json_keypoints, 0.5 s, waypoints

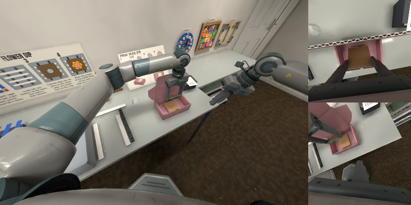R 546 -274 988, 9 34 -94, 3 -94 -34, 0. L 634 -69 926, 0 0 -100, 52 -86 0, 89. Base. Camera 135 6 1413, 66 8 -75, 11 -99 0
{"right": {"points": [535.8, -314.2, 1100.0, 545.8, -264.1, 991.0, 546.5, -282.9, 984.2]}, "left": {"points": [633.8, -68.6, 1046.2, 662.0, -115.8, 926.4, 605.8, -22.4, 926.0]}, "base": [0.0, 0.0, 0.000]}

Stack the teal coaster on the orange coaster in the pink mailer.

{"right": {"points": [535.6, -314.1, 1100.1, 545.7, -264.0, 991.0, 546.4, -282.9, 984.3]}, "left": {"points": [622.2, -76.1, 976.2, 648.8, -119.6, 856.4, 596.4, -33.1, 856.0]}, "base": [0.1, -0.1, 0.000]}
